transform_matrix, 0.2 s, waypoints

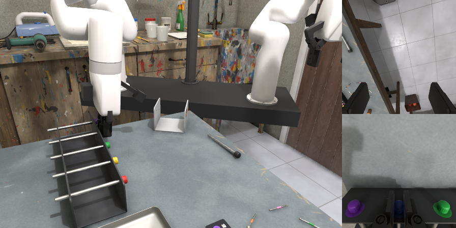R 578 -137 67, 7 -9 -99, 78 63 0, 14. L 449 406 247, 0 0 -100, -40 92 0, 89. Camera 1121 154 389, -88 -18 -43, -21 98 1
right matrix: -0.621 0.780 0.075 0.578 0.775 0.625 -0.089 -0.137 -0.116 0.003 -0.993 0.067; gripper: 0.014
left matrix: -0.916 -0.402 0.000 0.449 -0.402 0.916 -0.003 0.406 0.001 -0.002 -1.000 0.247; gripper: 0.089

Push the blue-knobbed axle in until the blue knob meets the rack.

right matrix: -0.620 0.781 0.076 0.579 0.775 0.625 -0.091 -0.140 -0.118 0.003 -0.993 0.067; gripper: 0.000
